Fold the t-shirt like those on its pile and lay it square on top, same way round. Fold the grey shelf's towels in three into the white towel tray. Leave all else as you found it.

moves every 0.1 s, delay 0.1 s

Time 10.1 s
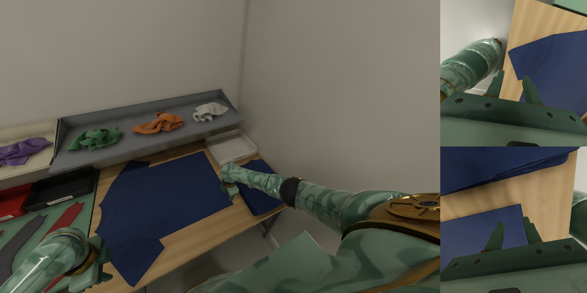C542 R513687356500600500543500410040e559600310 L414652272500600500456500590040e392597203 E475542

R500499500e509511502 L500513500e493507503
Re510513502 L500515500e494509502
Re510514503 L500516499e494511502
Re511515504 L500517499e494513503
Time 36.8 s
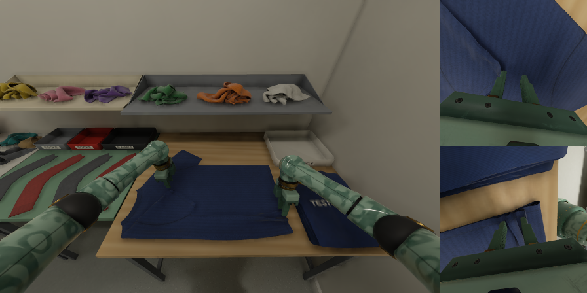C540 R567652326500595469501469405030e601589280 L440651358500600500499500600030e418585291 E500540

hold
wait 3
R499500499 L499499498 B501500499
R499500497 L498499495 B503500498
R498500495500499500500 L497500492500499500500 B506501496
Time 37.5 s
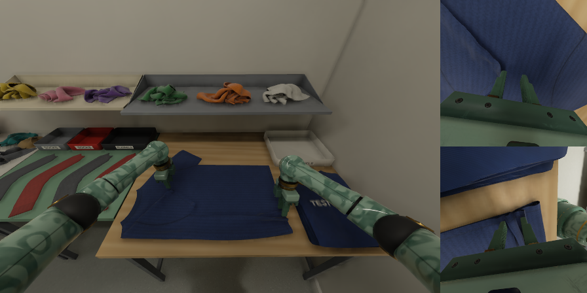C540 R567652326500595469501469405030e601589280 L439651358500600500498500600030e417585290 E500540

R497500494 L495500489 B509501495
R496500492500498500500 L494500486499498500500 B511501493
R496500491 L493500484 B513501492
R496499490500498500500 L494500482500498499500 B514502491
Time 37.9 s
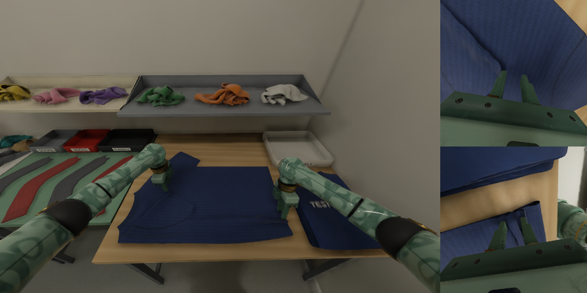C540 R566653323501595469503469405030e602590279 L438651353499600500497500600030e412587287 E500540

R495499490 L494500481 B515502491
R494499489499498500500 L493500481500498500500 B515502491
R495500489 L493499481 B514501491
R496500490500498501500 L494500482499498500500 B513501492
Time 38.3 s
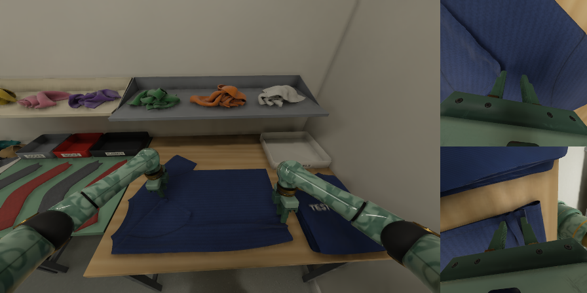C540 R564652319502595469505469405030e604590277 L435652346500600500494500600030e405589280 E500540

R497500491 L495500484 B513501492
R497499492500499500500 L496499487500499500500 B511502493
R497499494 L496500489500499500500 B509501495
R498499495500499500500 L497500492 B506501497
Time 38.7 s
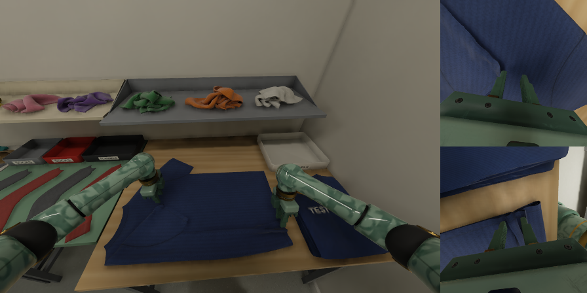C540 R562653315502595469507469405030e605590275 L433651339500600500492500600030e399589275 E500540

L499499495
B501500499
R499500498 L500499497
R499500498 L500500497500499500500 B502500499
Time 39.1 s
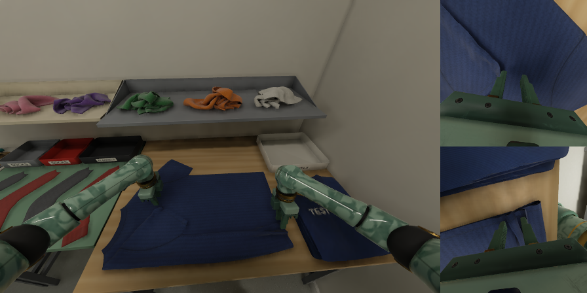C540 R562652314502595469508469405030e605590275 L432651337500600500491500600030e398589274 E500540

R499500498 L499500496 B503500498
R499499498500499500500 L498500496 B504501497
R499500496 L498500494 B504501497
R498500495 L498499493500499500500 B505501497
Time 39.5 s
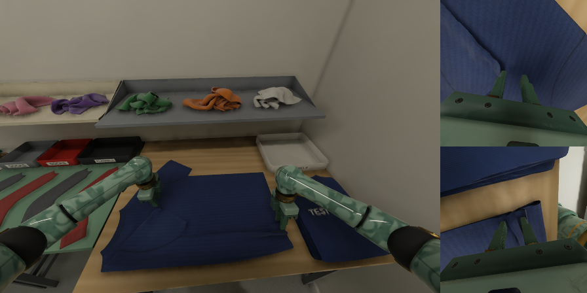C540 R561652313502595469509469405030e605590275 L432652335500600500491500600030e396589273 E500540

R498500495500499500500 L497499492 B506500496
R498499495 L497500491 B507500496
R498500495 L497500490500499500500 B508501495
R498500494500499500500 L497500489 B509501495
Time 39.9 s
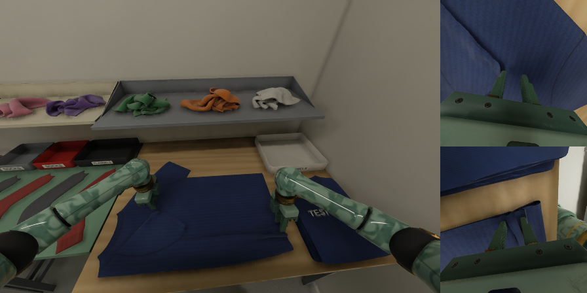C540 R560652311503595469510469405030e606591274 L430652332500600500490500599030e394589270 E500540

R498499493 L496500488500499500500 B509501494
R498499493500499500500 L497500487500499500500 B509501494
R498500492500499500500 L497499487500498500500 B510501494
R497500492500498500500 L496499487 B510501494
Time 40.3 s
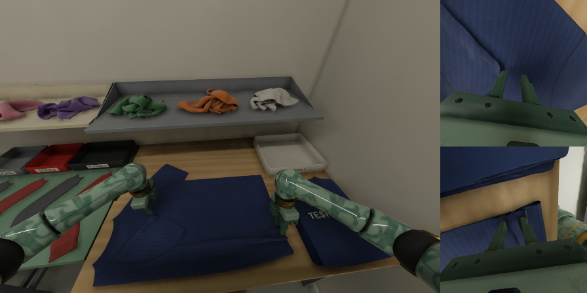C540 R559652309503595469511469405030e607591273 L429652327500600500488500599030e390588266 E500540

R497500493 L496500486499499500500 B510501494
R497499492500499500500 L496500485499499500500 B511502493
R497499491500499500500 L496500485500499500500 B511502493
R497500492500498500500 L497500486500498500500 B511501493
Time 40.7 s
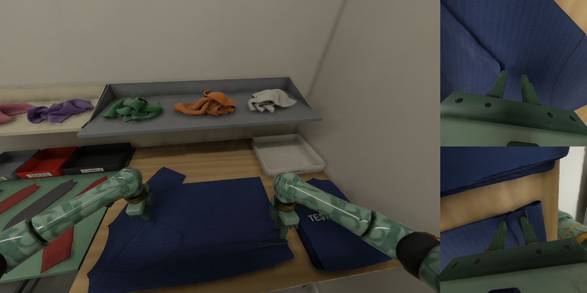C540 R558652306504595470513469406030e608591272 L428651321499600500486500599030e387587263 E500540

R497500492 L497499486 B511501494
R498500492500499500500 L497499486500499500500 B511501494
R497499492500499500500 L496500486500499499500 B510501493
R497499492500499500500 L497500486500499499500 B510501493
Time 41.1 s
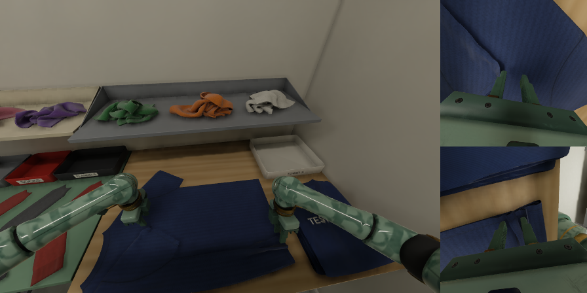C540 R557653302504595470515469406030e608591271 L426651315499600500484500599030e383585258 E500540

R498500492500499500500 L497500487500499500500 B510501494
R498500493499499500500 L498500488499498500500 B509501495
R498500494499498500500 L497500488 B509501495
R498499494 L498499489500499500500 B508501495
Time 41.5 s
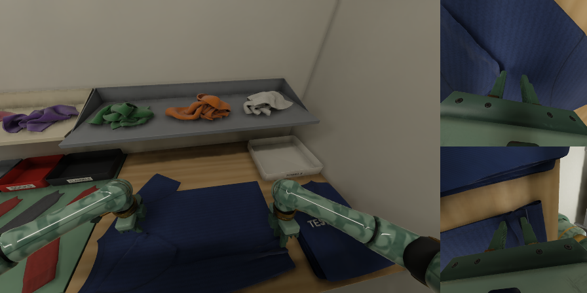C540 R556652299505595469516469406030e609591270 L425652310500600500482500598030e380584254 E500540

R498500494 L498500490 B507501495
R499500494 L498500490 B507501495
R499499495500499500500e500503496 L498499491500499500500 B506501496
R499499496 L498500493 B505500497
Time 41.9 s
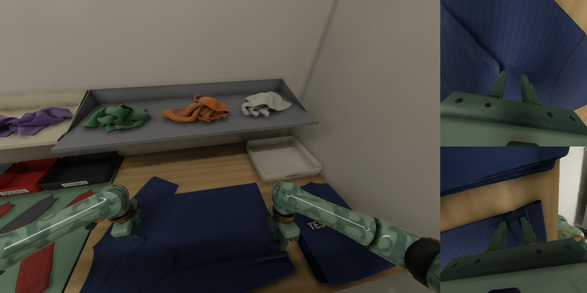C540 R555653297505595469518469407030e609592270 L424651305500600500481500598030e378582252 E500540

R498500496 L499500494 B504500498
R499500497 L500499495 B504500498
R499500498 L500499497 B503501498
L499500498
